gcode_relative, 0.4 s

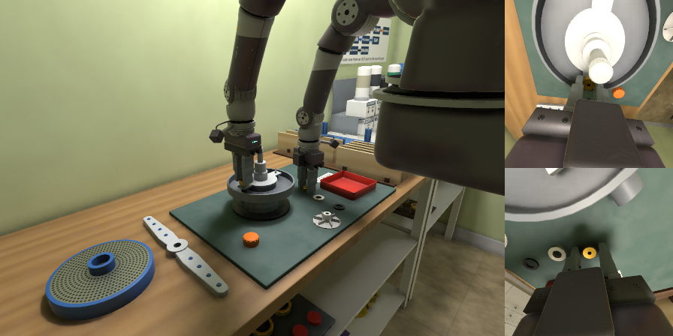R 473 -165 893, 0 0 -100, 96 -27 0, 36. L 510 66 982, 0 1 -100, -100 4 0, 23. Base. Camera -6 497 1266, 69 -62 -36, -68 -74 -3

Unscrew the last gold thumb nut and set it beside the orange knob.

T2 G91 G1 X0.0 Y0.0 Z0.0 A0.1 B-0.1 C48.5 S14.8
